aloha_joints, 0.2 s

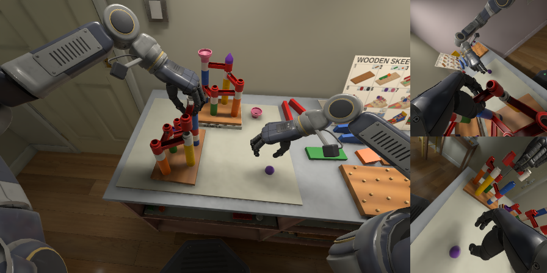R joints 76 78 -87 107 107 -70 -49, 399 -223 930, 1 1 -100, 26 97 1, 43, tips 15 18 124, 24 75 125, 6 76 125, -10 40 66, -22 39 60. L joints 32 101 -82 77 134 -76 -57, 468 25 1070, -3 -10 -99, 21 97 -10, 15, tips 16 -33 124, 23 -63 125, 7 -63 125, -10 -43 56, -22 -42 51. Torso joints 542. Base. Camera 109 -5 1397, 62 -3 -78, -5 -100 0
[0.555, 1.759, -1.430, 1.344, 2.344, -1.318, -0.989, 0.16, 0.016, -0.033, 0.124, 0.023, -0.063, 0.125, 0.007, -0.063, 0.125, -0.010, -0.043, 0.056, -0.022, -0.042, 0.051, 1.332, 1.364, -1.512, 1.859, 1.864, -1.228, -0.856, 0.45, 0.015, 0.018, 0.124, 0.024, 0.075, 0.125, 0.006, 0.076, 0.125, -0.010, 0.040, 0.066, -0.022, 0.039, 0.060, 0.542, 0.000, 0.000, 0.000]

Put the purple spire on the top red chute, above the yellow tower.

[0.556, 1.758, -1.429, 1.341, 2.344, -1.319, -0.991, 0.00, 0.017, -0.052, 0.117, 0.022, -0.053, 0.122, 0.006, -0.052, 0.121, -0.010, -0.043, 0.055, -0.021, -0.042, 0.051, 1.417, 1.327, -1.558, 1.846, 1.852, -1.251, -0.952, 0.45, 0.016, 0.018, 0.124, 0.024, 0.076, 0.125, 0.006, 0.076, 0.125, -0.010, 0.040, 0.066, -0.021, 0.039, 0.060, 0.542, 0.000, 0.000, 0.000]
